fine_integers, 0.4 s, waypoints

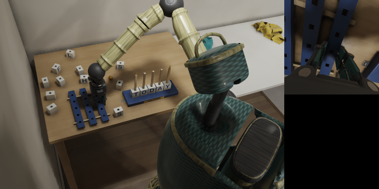R 654 -43 30, 0 0 -100, -52 -85 0, 35. Base. Camera -58 623 1178, 36 -56 -75, -80 -60 6
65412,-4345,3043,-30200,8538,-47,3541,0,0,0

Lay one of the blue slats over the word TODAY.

65435,-4380,4617,-30197,8547,-54,2467,-1,1,-1
